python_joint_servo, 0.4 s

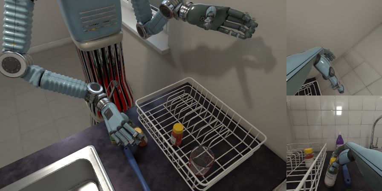R joints 16 35 -68 90 120 44 -28, 466 -51 92, 33 61 -72, 94 -24 23, 33, tips 17 65 127, 26 114 128, 6 116 128, -11 110 122, -27 113 106. L joints 0 12 1 135 -16 -52 112, 514 255 458, 83 -55 -5, -55 -83 2, 108, tips 16 -23 126, 25 -155 127, 7 -155 127, -11 -156 122, -28 -156 103. Torso joints 679. Camera 842 -241 706, -62 36 -70, 52 85 -2
right.servo_j([0.279, 0.616, -1.189, 1.565, 2.103, 0.768, -0.492])
right.gripper.move(0.033)
right.move_thumb(0.017, 0.065, 0.127)
right.move_index(0.026, 0.114, 0.128)
right.move_middle(0.006, 0.116, 0.128)
right.move_ring(-0.011, 0.110, 0.122)
right.move_little(-0.027, 0.113, 0.106)
left.servo_j([-0.005, 0.217, 0.012, 2.360, -0.285, -0.905, 1.962])
left.gripper.move(0.108)
left.move_thumb(0.016, -0.023, 0.126)
left.move_index(0.025, -0.155, 0.127)
left.move_middle(0.007, -0.155, 0.127)
left.move_ring(-0.011, -0.156, 0.122)
left.move_little(-0.028, -0.156, 0.103)
torso.move(0.679)

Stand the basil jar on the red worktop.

right.servo_j([0.301, 0.619, -1.206, 1.612, 2.217, 0.827, -0.671])
right.gripper.move(0.019)
right.move_thumb(0.017, 0.073, 0.126)
right.move_index(0.025, 0.107, 0.126)
right.move_middle(0.006, 0.110, 0.126)
